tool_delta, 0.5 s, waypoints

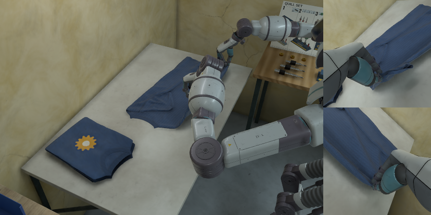R 385 1127 1698, 17 98 -5, -95 18 27, 0, tips 20 47 154, 31 61 155, 6 61 154. L 150 1026 1256, 7 100 -6, 74 -9 -67, 0, tips 22 -47 154, 31 -67 155, 6 -63 155. Base. Camera 1989, -1 66 75, 100 1 0

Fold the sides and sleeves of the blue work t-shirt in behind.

R495510494507501507501t504522492i498487495m500495498 L495456483496501491501t501478492i499513495m500506497 B501500500
